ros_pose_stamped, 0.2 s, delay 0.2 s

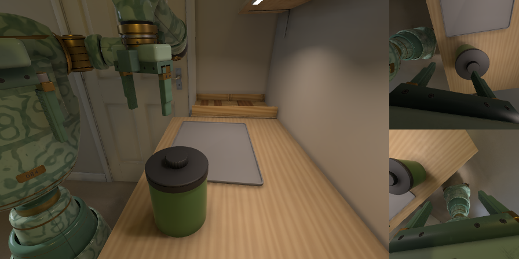R 436 -44 277, 0 0 -100, 0 -100 0, 110. L 436 186 268, 1 -1 -100, 100 10 1, 85. Camera 724 -60 392, -51 74 -45, 83 56 -2
right_pose: {position: {x: 0.4358, y: -0.0437, z: 0.2773}, orientation: {x: -1.000, y: 0.000, z: 0.001, w: 0.000}}
right_gripper: {position: 0.1100}
left_pose: {position: {x: 0.4361, y: 0.1863, z: 0.2679}, orientation: {x: 0.672, y: 0.740, z: 0.000, w: 0.005}}
left_gripper: {position: 0.0854}

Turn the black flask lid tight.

right_pose: {position: {x: 0.4359, y: -0.0441, z: 0.2769}, orientation: {x: -1.000, y: 0.000, z: 0.001, w: 0.000}}
left_pose: {position: {x: 0.4167, y: 0.1890, z: 0.2682}, orientation: {x: 0.673, y: 0.740, z: -0.003, w: 0.001}}
